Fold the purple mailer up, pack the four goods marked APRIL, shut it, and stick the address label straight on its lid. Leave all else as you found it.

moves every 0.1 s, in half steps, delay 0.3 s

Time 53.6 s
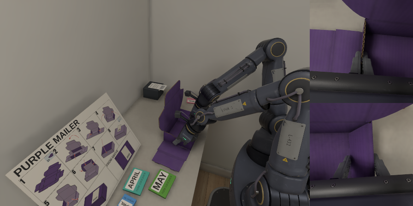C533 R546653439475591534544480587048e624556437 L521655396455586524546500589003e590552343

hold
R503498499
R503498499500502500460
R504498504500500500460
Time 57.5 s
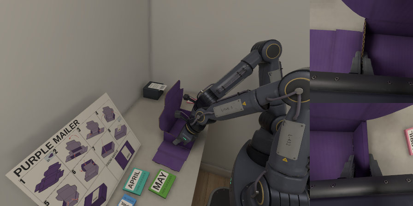C533 R548654444483585550542460582028e617557434 L521655396456587523546500589003e590552343

hold
hold
R504506496489500504500
R505512494475500510500
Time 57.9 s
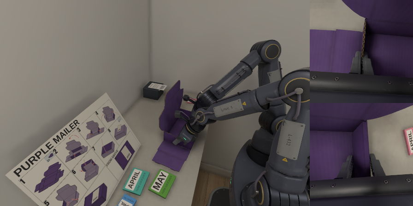C533 R548654444484584552541458581036e616557434 L521655396456587523546500589003e590552343

R504508493462500517500 L501502498
R500504487458500521500
R496500485461500519500
R496496491470500516500
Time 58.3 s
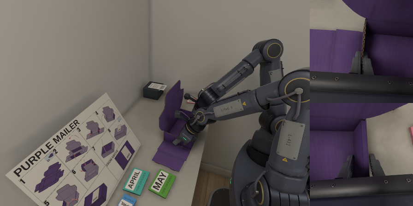C533 R548655444479588542543470585035e619556435 L521655396456587523547500589003e590552343

R497496496484500510500
hold
hold
hold
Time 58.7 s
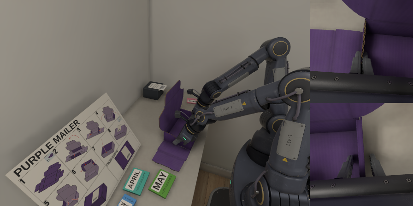C533 R547656442467593518546498589036e629556440 L521655396456587523546500589003e590552343

L501498498
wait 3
R503498499500500500464 L501498498500500500540
L501500498500500500540
L501500498500500500540
R501500498 L503498499500500500540
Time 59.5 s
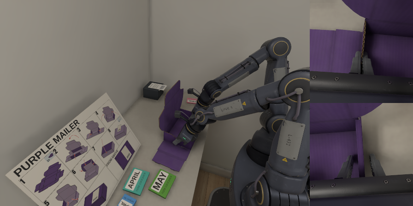C533 R547655442467593518546499589036e630556440 L521655396456587523546500589003e590552343

L502498501502500501527
hold
L501500498500500500500
hold
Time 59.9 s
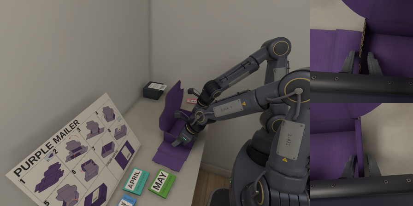C533 R548655442467593518546499589018e630556440 L521655396456587523546500589035e590552343

L504492496
L514474489
L520458483
L516450477501500498500
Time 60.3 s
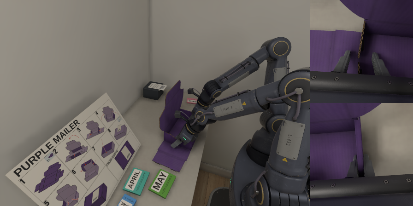C533 R548655442467593518546499589009e630556440 L521655396456587524546500589047e590552343

L503448468503500495500
L481446453506500492500
L464446437508500488500
L453448425510500485500
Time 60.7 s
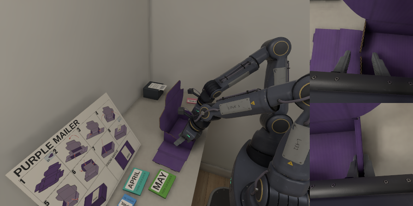C533 R548655442467593518546499589009e630556440 L524647393456587524547499588047e594550334

R501500498495500502500 L447458419513500484500
R503498499485500508500 L446480417513502484500
R504498502476500512500 L448500418510502485500
R503498504473500513500 L453514425509502487500
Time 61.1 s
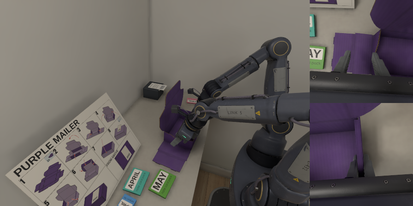C533 R547655442467593518546499589009e630556440 L517636381464589529546490588047e585550310

R503498504478500512500 L458524436510500489500
L470534453506500492500
L483542471503500495500
L495554488
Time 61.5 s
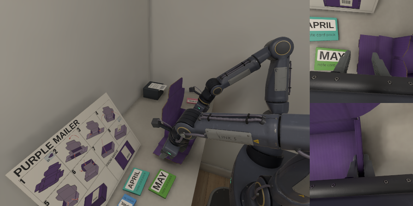C533 R548655442460591503545516588009e635556443 L506635363475589538545476586047e580552300

L503554504
L509540513
L512526520e494500526
L515516523e498500521
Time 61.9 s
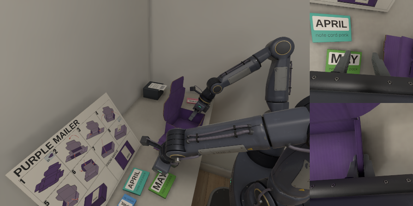C533 R548655442458591500544521587009e637557444 L501644356480589541544471585047e576551309

L513502522e504498511
L511482514e511496496
L510462512e520496483
L512446517503502499500e523498471
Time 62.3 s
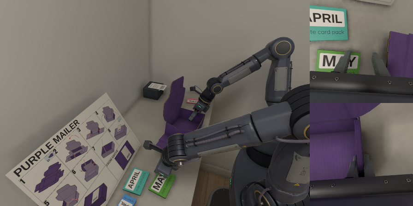C533 R548655442458591500544521587009e637557443 L503651360480589541544471585047e574551315

R501498498504500497500 L515446523506502496500e520500470
R501498498509500496500 L517458524509500496500e511500474
R499500497512500495500 L518466527512500495500e506500479
R501500498514500494500 L520472535514500494500
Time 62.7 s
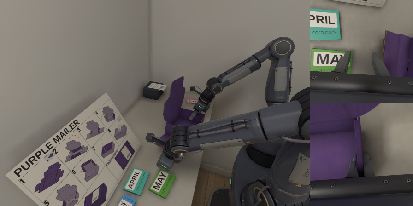C533 R548655442458591500544521587009e637557444 L505644364480589541544471585047e577551312

R501500498515500492500 L526478542513500493500
R501500498515500492500 L528494541510500494500
R501500498514500494500 L528504541509500496500
R501500498513500493500 L525508539
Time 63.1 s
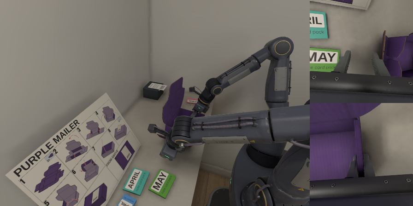C533 R548655442461592506545513588009e634556442 L509637370484586549543462582047e579551307

R501500498509500496500 L521504538503500499500
L523498539500500500500
L524492541499500502500
L525494544496500503500
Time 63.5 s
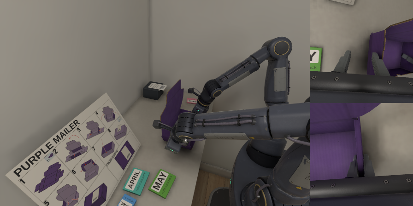C533 R548655442466593516545501589009e631556440 L514637379486583553541456580047e579551309

L524500541496500503500
L520508535e512498535
L519514530
L517518529
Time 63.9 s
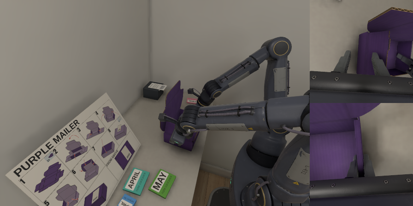C533 R548655441467593517545500589009e630556440 L519636388485584552541457580047e581550314

L516522526499502502500
L514526521495502502500
L511528514489500504500
L505526507485500508500
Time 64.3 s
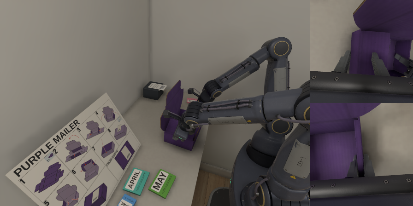C533 R548655442467593517545500589009e631556440 L523639395485584551542458581047e582550321

L503522504480500512500
L502518501478500512500
L503514499478500512500
L505510498476500512500
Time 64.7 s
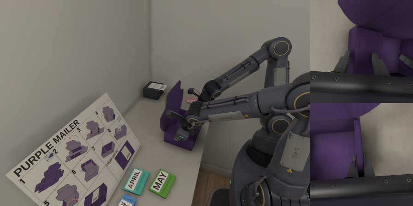C533 R548655442467593518545499589009e631556440 L525645399482587545543466583047e584550329

L505512498473500513500
L504516497470500514500
L500522496470500516500
L497524492470500516500
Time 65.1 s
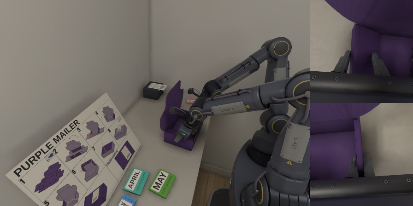C533 R548655442467593517545500589009e631556440 L525648399474592530546484588047e592551341

L496520489472500515500
L497516487476500512500
L496512489481500511500
L498506495488500505500
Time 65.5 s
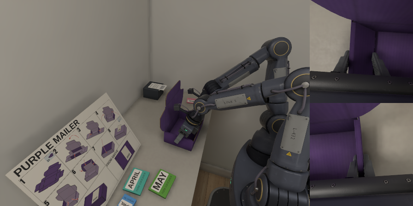C533 R548655441466593517545500589009e630556440 L525652399463592510546509588048e602557355

hold
hold
L499500493500500500490
L496500489500500500490
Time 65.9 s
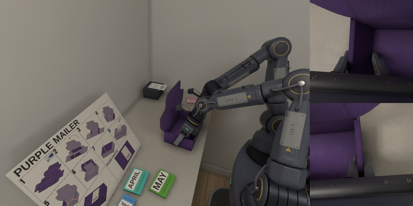C533 R548655442466593517545500589009e630556440 L524654397456590497545525586048e608562363

L494498486500500500490e498498499
L494496486e498498499
L496496487500500500460e497496496
L494498486500500500490e495498497
